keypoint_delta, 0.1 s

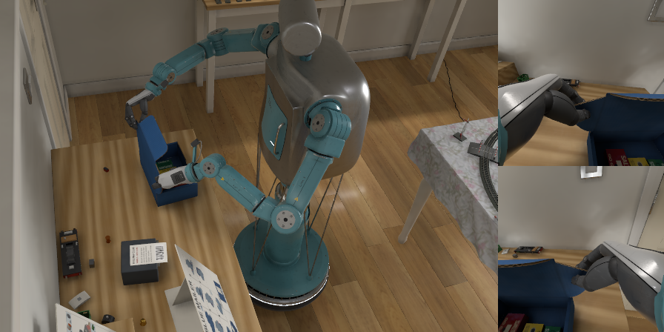R -323 1285 1445, 7 71 -70, -99 -1 -12, 0, tips 15 39 124, 23 50 125, 5 53 125. L -210 1283 1182, -47 71 53, 77 2 64, 0, tips 15 -39 124, 20 -50 125, 4 -53 126. Base. Camera 1453, 5 71 70, 100 -7 0

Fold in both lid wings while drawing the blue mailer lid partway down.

R517504501475499495475499500t504528487i496483491m500490496 L513503512481500487480500476t504473487i499519491m500511494 B500500500
